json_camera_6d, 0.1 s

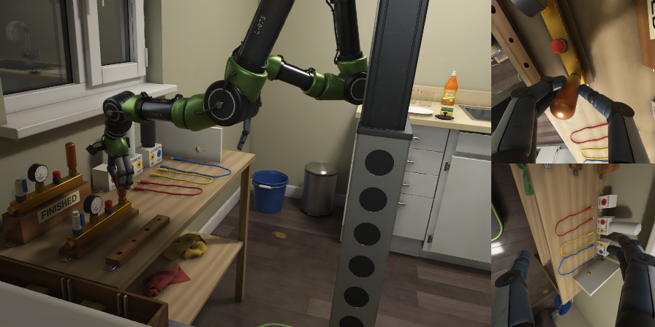R -69 -107 1270, -62 66 43, -72 -69 2, 126, tips 0 -75 146, 12 74 147, -12 74 147. L -364 60 1170, 6 98 21, -68 -11 72, 17, tips 0 15 144, 12 -18 146, -12 -19 146. Base. Camera 1377, 5 -94 -34
{"right": {"position": [-0.069, -0.107, 1.270], "rotation": [-0.314, 0.299, -0.901, -0.722, -0.692, 0.022], "gripper": 0.126, "thumb": [0.000, -0.075, 0.146], "index": [0.012, 0.074, 0.147], "middle": [-0.012, 0.074, 0.147]}, "left": {"position": [-0.364, 0.060, 1.170], "rotation": [-0.727, 0.186, -0.661, -0.684, -0.108, 0.721], "gripper": 0.017, "thumb": [0.000, 0.015, 0.144], "index": [0.012, -0.018, 0.146], "middle": [-0.012, -0.019, 0.146]}, "base": [0.000, 0.000, 0.000]}

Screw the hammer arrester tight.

{"right": {"position": [-0.069, -0.107, 1.270], "rotation": [-0.314, 0.300, -0.901, -0.722, -0.692, 0.021], "gripper": 0.126, "thumb": [0.000, -0.075, 0.146], "index": [0.012, 0.074, 0.147], "middle": [-0.012, 0.074, 0.147]}, "left": {"position": [-0.363, 0.059, 1.172], "rotation": [-0.970, 0.024, -0.244, -0.244, -0.167, 0.955], "gripper": 0.002, "thumb": [0.000, -0.004, 0.135], "index": [0.012, 0.000, 0.139], "middle": [-0.012, 0.000, 0.139]}, "base": [0.000, 0.000, 0.000]}
